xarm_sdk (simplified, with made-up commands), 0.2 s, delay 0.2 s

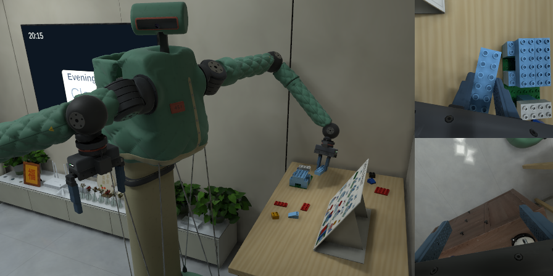R 440 -593 538, 0 0 -100, 0 100 0, 110. L 440 727 104, -1 -37 -93, -100 2 0, 30. Base. Camera 1146 -990 970, -62 70 -35, 76 65 -4
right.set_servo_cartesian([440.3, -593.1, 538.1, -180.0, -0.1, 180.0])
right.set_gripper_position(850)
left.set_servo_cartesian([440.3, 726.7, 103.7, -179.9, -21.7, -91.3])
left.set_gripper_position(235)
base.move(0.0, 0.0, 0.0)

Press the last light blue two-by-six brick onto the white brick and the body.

right.set_servo_cartesian([439.8, -593.7, 538.0, -180.0, -0.2, 180.0])
left.set_servo_cartesian([347.1, 737.3, 119.3, -180.0, -21.8, -78.1])
left.set_gripper_position(0)
base.move(-0.1, 0.0, 0.0)
